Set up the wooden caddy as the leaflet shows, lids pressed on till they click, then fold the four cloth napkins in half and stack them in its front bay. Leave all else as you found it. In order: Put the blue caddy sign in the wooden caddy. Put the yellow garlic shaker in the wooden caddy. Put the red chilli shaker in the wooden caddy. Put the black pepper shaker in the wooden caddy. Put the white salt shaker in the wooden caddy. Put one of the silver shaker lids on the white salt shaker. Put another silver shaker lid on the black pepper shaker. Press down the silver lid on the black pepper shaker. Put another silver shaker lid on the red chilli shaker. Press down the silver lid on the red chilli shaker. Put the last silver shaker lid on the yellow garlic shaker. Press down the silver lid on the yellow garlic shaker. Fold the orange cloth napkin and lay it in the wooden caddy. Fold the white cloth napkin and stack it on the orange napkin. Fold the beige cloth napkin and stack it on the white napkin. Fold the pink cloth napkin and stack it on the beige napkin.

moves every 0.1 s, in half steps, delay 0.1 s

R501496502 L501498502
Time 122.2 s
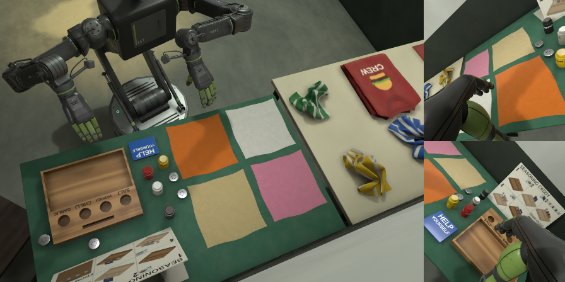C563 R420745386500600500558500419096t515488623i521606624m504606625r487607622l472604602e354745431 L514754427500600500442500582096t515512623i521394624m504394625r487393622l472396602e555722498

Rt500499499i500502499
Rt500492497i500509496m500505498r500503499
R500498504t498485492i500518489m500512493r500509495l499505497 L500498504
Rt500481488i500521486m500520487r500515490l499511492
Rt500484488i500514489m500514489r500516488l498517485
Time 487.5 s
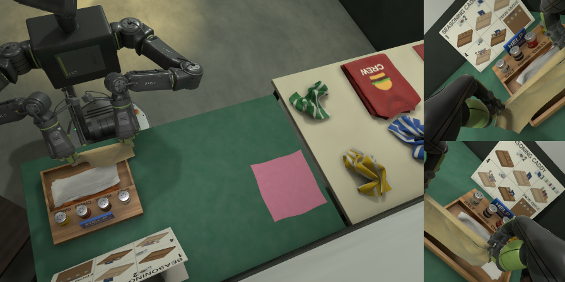C563 R396764363500600500550500413000t518547621i523559626m506554624r490542556l478542551e313735377 L440765380500600500476500597000t516451622i526452625m506452623r490457556l478458551e500742440

B488459500
B491466500
B493473500
B494481500
B497489500
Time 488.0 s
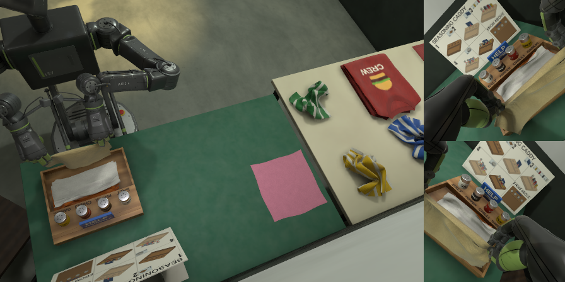C563 R381764361500600500550500413000t518547621i523559626m506554624r490542556l478542551e295735375 L425766379500600500476500597000t516451622i526452625m506452623r490457556l478458551e483742438

hold
hold
hold
hold
hold
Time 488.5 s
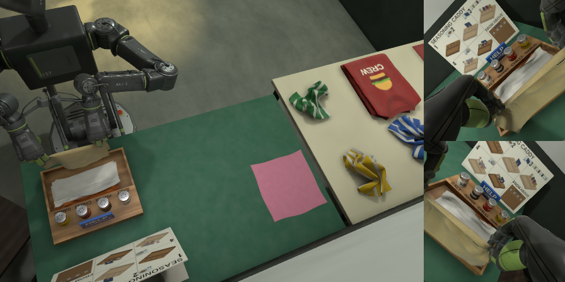C563 R381764362500600500550500413000t518547621i523559626m506554624r490542556l478542551e294735375 L424766379500600500476500597000t516451622i526452625m506452623r490457556l478458551e481742438

hold
R501498502 L501498502
hold
hold
hold
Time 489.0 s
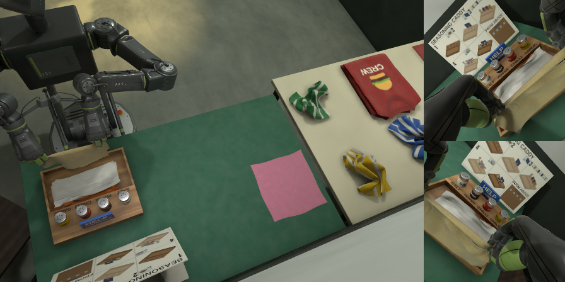C563 R381764361500600500550500413000t518547621i523559626m506554624r490542556l478542551e294735375 L424766379500600500476500597000t516451622i526452625m506452623r490457556l478458551e481742438

hold
hold
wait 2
R491500509 L490500510
R480504518 L479502521
R474508528 L474508531
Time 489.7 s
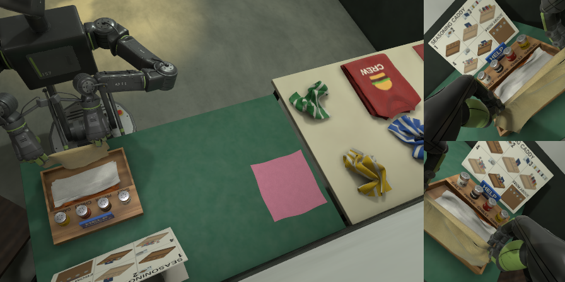C563 R379764363500600500550500413000t518547621i523559626m506554624r490542556l478542551e292735375 L423766380500600500476500597000t516451622i526452625m506452623r490457556l478458551e481742437

R475516537 L473516538e500492500
R482528537 L480530538e507488508
R490540531 L489540534e507504508
R498546513 L497548515e508522507
R505546493 L505548493
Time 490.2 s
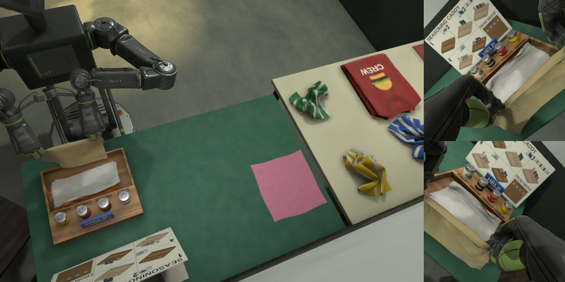C563 R374772370500600500550500413000t518547621i523559626m506554624r490542556l478542551e288739376 L417774388500600500476500597000t516451622i526452625m506452623r490457556l478458551e482743438

R513538470 L514536467
R520522453 L521522447
R521516447497498499500 L525514443497500499500
R519512448494498497500 L523512446495500498500
R520512450493500495500e507508496 L521510447492500498500
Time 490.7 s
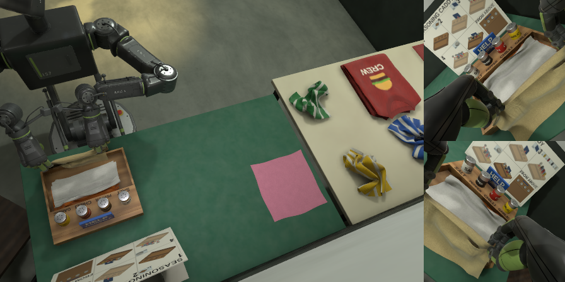C563 R379781359500600499550499414000t518547621i523559626m506554624r490542556l478542551e290744375 L422782377501600499476501597000t516451622i526452625m506452623r490457556l478458551e482748438

R521512452493500495500 L521510447490500499500e496520497
R520514453491500496500 L522514449490500499500
R519518451490500494500 L524516448487500498500
R520516453489500492500 L522516449486500496500
R518516454487500493500 L520516450486500496500
